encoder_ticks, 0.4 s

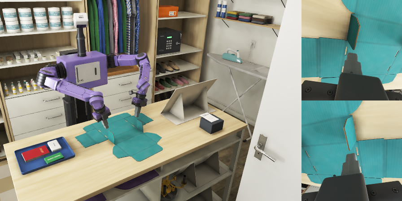R joints 106 31 62 75 -37 -78 57, 600 -136 98, 0 26 -97, 0 -97 -26, 0. L joints 105 27 64 75 -38 -78 61, 596 103 96, 1 -25 -97, 1 -97 25, 0. Torso joints 743. Base. Camera 1768 -795 923, -68 59 -44, 64 77 4
3256,2398,2757,2905,1631,1156,2695,0,3245,2356,2773,2901,1613,1165,2746,0,743,0,0,2048

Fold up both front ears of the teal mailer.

3392,2524,2623,3247,1457,1164,2900,0,3378,2464,2641,3236,1470,1172,2951,0,744,0,0,2048
